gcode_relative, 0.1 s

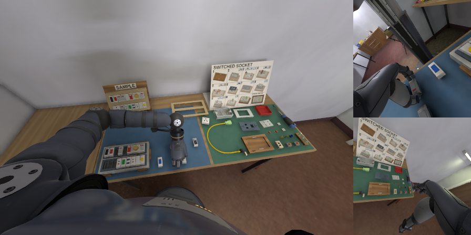R 359 -471 351, 0 0 -100, 97 -25 0, 96, tips 15 -12 123, 21 106 124, 4 106 125, -13 107 122, -28 104 102. L 317 68 31, 0 0 -100, 94 33 0, 44, tips 15 -16 124, 24 -75 125, 7 -75 125, -10 -40 61, -21 -40 55. Base. Camera 122 16 655, 59 14 -80, 23 -97 0

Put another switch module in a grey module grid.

T2 G91 G1 X-0.2 Y-0.1 Z14.2 A0.0 B0.0 C0.0 S26.4
T2 M100 (ring) 0.0 -1.0 0.0
T2 M100 (little) -0.5 -0.8 -1.4
